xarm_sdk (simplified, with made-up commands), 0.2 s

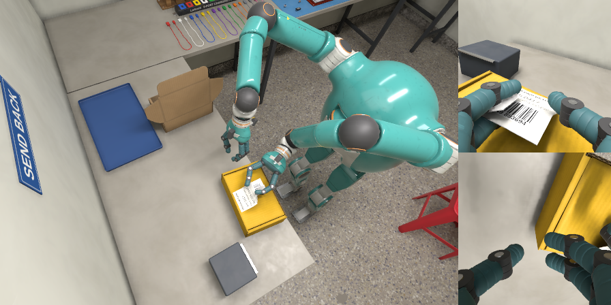R 556 -122 145, 22 14 -97, -27 96 8, 20, tips 0 -19 146, 12 18 147, -12 18 147. L 550 17 120, 93 32 -20, 34 -93 11, 26, tips 0 22 146, 12 -21 146, -12 -21 146. Base. Camera 817 239 956, -27 -40 -88, -87 49 5
right.set_servo_cartesian([555.8, -121.6, 145.2, 175.6, 14.1, -165.4])
right.set_gripper_position(136)
right.move_thumb(0.0, -19.3, 145.6)
right.move_index(11.5, 17.7, 146.8)
right.move_middle(-11.5, 18.2, 146.7)
left.set_servo_cartesian([550.0, 16.5, 119.8, 151.7, -76.6, 47.8])
left.set_gripper_position(174)
left.move_thumb(0.0, 22.0, 145.7)
left.move_index(11.5, -21.1, 146.4)
left.move_middle(-11.5, -20.7, 145.8)
base.move(0.0, 0.0, 0.0)

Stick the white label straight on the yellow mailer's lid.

right.set_servo_cartesian([555.7, -121.6, 145.1, 175.6, 14.1, -165.4])
right.set_gripper_position(137)
right.move_thumb(0.0, -19.6, 145.9)
right.move_index(11.5, 17.6, 146.8)
right.move_middle(-11.5, 18.4, 147.1)
left.set_servo_cartesian([546.2, 16.8, 113.2, 152.3, -76.6, 47.2])
left.set_gripper_position(179)
left.move_thumb(0.0, 22.2, 145.7)
left.move_index(11.5, -21.1, 147.1)
left.move_middle(-11.5, -21.0, 145.8)
base.move(0.0, 0.1, 0.0)
